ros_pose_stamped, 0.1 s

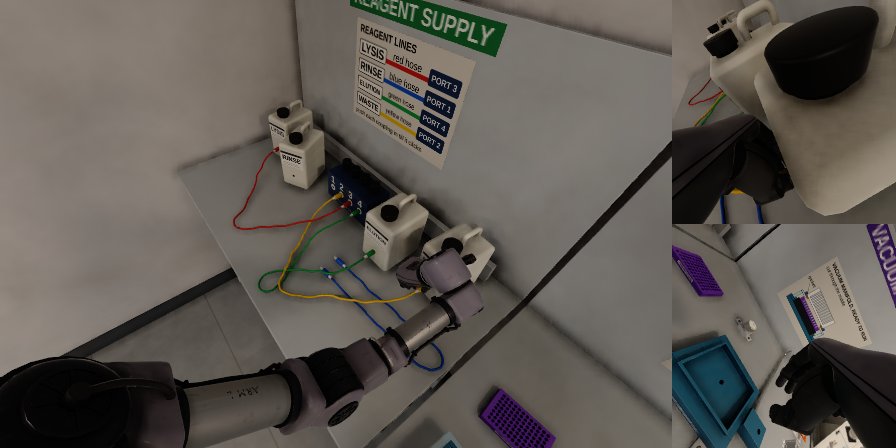R 419 -380 1014, 25 -37 -89, 96 20 18, 23, tips 15 28 124, 22 66 126, 5 66 125, -11 40 66, -27 37 59. L 641 275 914, 16 -20 -97, -8 -98 19, 8, tips 15 -36 124, 22 -59 125, 5 -59 125, -12 -43 55, -28 -40 51. Base. Head 54 48. Camera 206 64 1639, 39 54 -74, 81 -59 0
right_pose: {position: {x: 0.4186, y: -0.3804, z: 1.0141}, orientation: {x: 0.631, y: 0.741, z: -0.064, w: 0.221}}
right_gripper: {position: 0.0228}
right_thumb: {thumb_x: 0.0147, thumb_y: 0.0281, thumb_z: 0.1242}
right_index: {index_x: 0.0222, index_y: 0.0661, index_z: 0.1257}
right_middle: {middle_x: 0.0050, middle_y: 0.0659, middle_z: 0.1251}
right_ring: {ring_x: -0.0113, ring_y: 0.0401, ring_z: 0.0662}
right_little: {little_x: -0.0270, little_y: 0.0372, little_z: 0.0591}
left_pose: {position: {x: 0.6414, y: 0.2753, z: 0.9139}, orientation: {x: 0.991, y: -0.033, z: 0.084, w: 0.100}}
left_gripper: {position: 0.0081}
left_thumb: {thumb_x: 0.0146, thumb_y: -0.0360, thumb_z: 0.1237}
left_index: {index_x: 0.0215, index_y: -0.0591, index_z: 0.1250}
left_middle: {middle_x: 0.0050, middle_y: -0.0591, middle_z: 0.1252}
left_ring: {ring_x: -0.0118, ring_y: -0.0430, ring_z: 0.0555}
left_little: {little_x: -0.0278, little_y: -0.0402, little_z: 0.0509}
base: {forward: 0.0000, left: 0.0000, turn_left: 0.000}
head: {pan: 0.942, tilt: 0.838}

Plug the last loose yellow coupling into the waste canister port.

right_pose: {position: {x: 0.4191, y: -0.3805, z: 1.0143}, orientation: {x: 0.631, y: 0.741, z: -0.064, w: 0.221}}
right_gripper: {position: 0.0230}
right_thumb: {thumb_x: 0.0146, thumb_y: 0.0282, thumb_z: 0.1242}
right_index: {index_x: 0.0219, index_y: 0.0659, index_z: 0.1257}
right_middle: {middle_x: 0.0050, middle_y: 0.0663, middle_z: 0.1252}
right_ring: {ring_x: -0.0113, ring_y: 0.0401, ring_z: 0.0663}
right_little: {little_x: -0.0272, little_y: 0.0372, little_z: 0.0592}
left_pose: {position: {x: 0.6436, y: 0.2749, z: 0.9149}, orientation: {x: 0.991, y: -0.033, z: 0.085, w: 0.100}}
left_gripper: {position: 0.0000}
left_thumb: {thumb_x: 0.0213, thumb_y: -0.0711, thumb_z: 0.1048}
left_index: {index_x: 0.0195, index_y: -0.0404, index_z: 0.1166}
left_middle: {middle_x: 0.0050, middle_y: -0.0403, middle_z: 0.1143}
left_ring: {ring_x: -0.0116, ring_y: -0.0425, ring_z: 0.0559}
left_little: {little_x: -0.0276, little_y: -0.0403, little_z: 0.0509}
base: {forward: 0.0000, left: 0.0001, turn_left: 0.000}
head: {pan: 0.941, tilt: 0.838}
